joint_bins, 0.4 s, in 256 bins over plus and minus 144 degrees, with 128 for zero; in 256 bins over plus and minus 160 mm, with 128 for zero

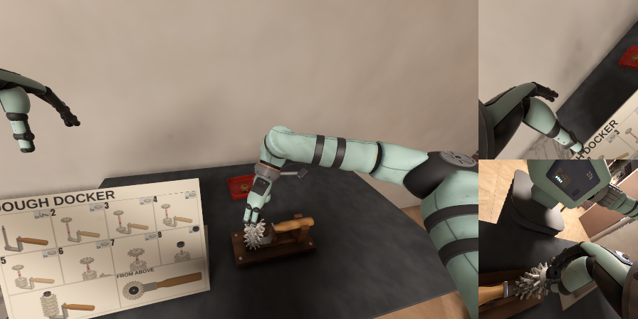R joints 95 59 -76 99 161 -93 -53, 434 -103 159, -1 0 -100, -71 70 1, 24, tips 13 21 105, 20 57 105, 6 57 105. L joints 108 87 -54 108 129 -113 85, 490 275 396, 0 0 -100, -100 0 0, 81, tips 13 10 103, 18 -89 104, 3 -90 105. Torso joints 194. Base. Camera 187 -12 530, 81 -13 -58, -14 -99 3

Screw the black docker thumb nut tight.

128 137 125 140 111 153 148 21 129 139 125 127 126 127 128 126 127 128 128 128 128 128 128 128 255 128 128 128 128 128 128 128 128 128 129 128 128 128
